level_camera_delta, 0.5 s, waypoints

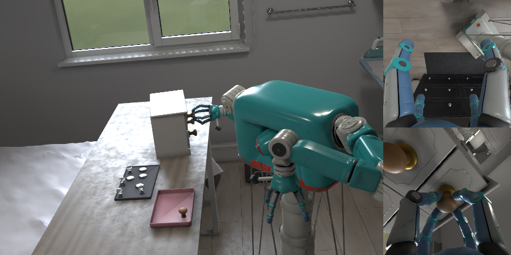R -81 887 2119, -100 -1 -9, 1 -100 0, 29, tips 0 -22 122, 21 0 123, 0 21 122, -21 0 123. L 194 813 1158, 0 100 0, -65 1 76, 126, tips 0 73 123, 73 0 123, 0 -73 123, -73 0 123. Base. Camera 1065, -4 41 91, 99 11 0

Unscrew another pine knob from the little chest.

R503500500381499489510t500495500i505500500m500505500r493500500 L499499500500500500500 B500500500
